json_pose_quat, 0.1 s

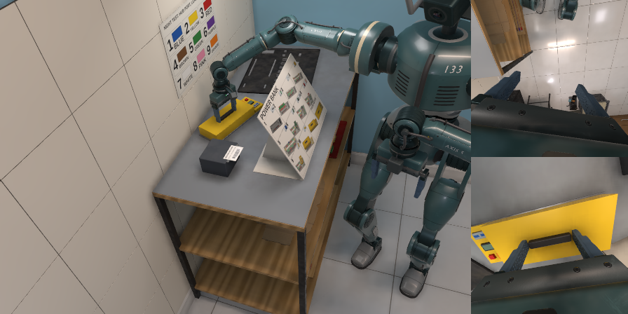R 288 -709 61, 0 -1 -100, 100 -1 0, 86. L 411 67 223, 0 0 -100, 0 100 0, 110. Base. Camera 1171 303 1044, -49 -55 -68, -66 74 -13
{"right": {"position": [0.288, -0.709, 0.061], "rotation": [0.002, 0.710, 0.704, -0.004], "gripper": 0.086}, "left": {"position": [0.411, 0.067, 0.223], "rotation": [0.000, 0.000, -1.000, 0.000], "gripper": 0.110}, "base": [0.000, 0.000, 0.000]}

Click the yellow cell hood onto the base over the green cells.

{"right": {"position": [0.288, -0.709, 0.080]}}
